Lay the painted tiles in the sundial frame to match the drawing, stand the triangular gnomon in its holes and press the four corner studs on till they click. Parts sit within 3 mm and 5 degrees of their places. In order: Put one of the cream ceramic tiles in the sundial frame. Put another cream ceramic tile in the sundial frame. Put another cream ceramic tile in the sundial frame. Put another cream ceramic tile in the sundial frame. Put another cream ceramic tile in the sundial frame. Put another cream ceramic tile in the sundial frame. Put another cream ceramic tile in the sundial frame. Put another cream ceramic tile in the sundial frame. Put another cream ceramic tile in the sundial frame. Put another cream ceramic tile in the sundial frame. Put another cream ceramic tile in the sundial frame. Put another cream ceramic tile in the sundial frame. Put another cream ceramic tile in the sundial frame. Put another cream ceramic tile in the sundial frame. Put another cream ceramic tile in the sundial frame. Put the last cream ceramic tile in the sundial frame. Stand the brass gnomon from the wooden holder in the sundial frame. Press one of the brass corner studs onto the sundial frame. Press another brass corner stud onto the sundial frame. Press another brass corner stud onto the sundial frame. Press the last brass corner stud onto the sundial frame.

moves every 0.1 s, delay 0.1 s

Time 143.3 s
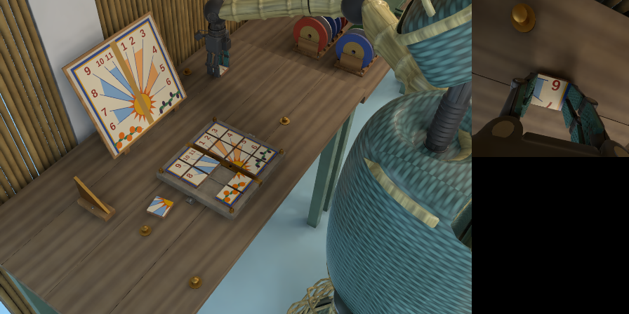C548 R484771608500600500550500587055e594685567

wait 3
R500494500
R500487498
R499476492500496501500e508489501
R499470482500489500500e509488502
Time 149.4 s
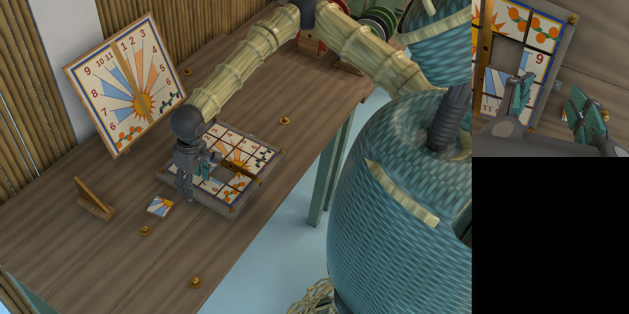C548 R469758457500600501449501414069e550675545

R455506481500495500500e467509472
R460512483500495501500e471512474
R470517488500496501500e479512480
R483519493500498501500e488511488
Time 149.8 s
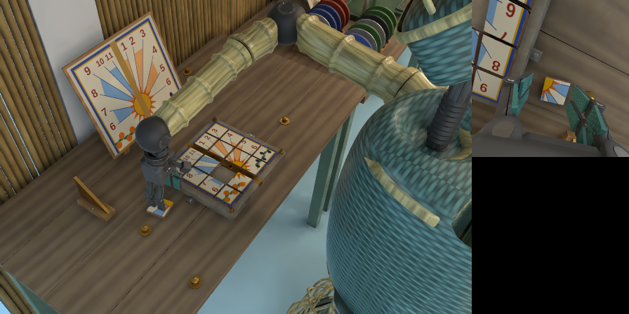C548 R451762449501600500457501410071e536679533

R493514498e495508495
Re499503499
R500501500
hold
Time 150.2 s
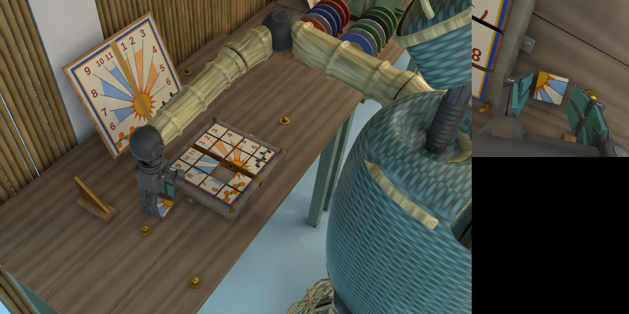C548 R448767448500600500457501410071e532683529

hold
R501506500500498500500
R501512500500497500490
R500510500
R499504500
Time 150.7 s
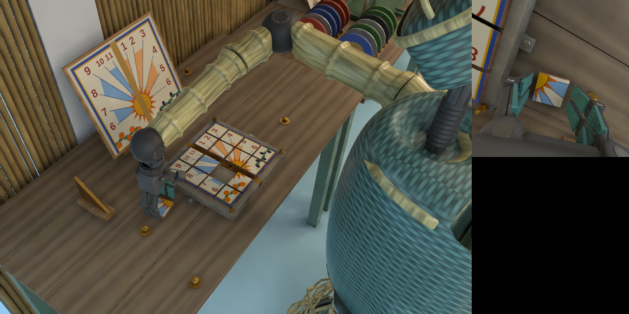C548 R448769448500600500460501409070e532684529

R500501500
hold
R500500500500500500492
hold
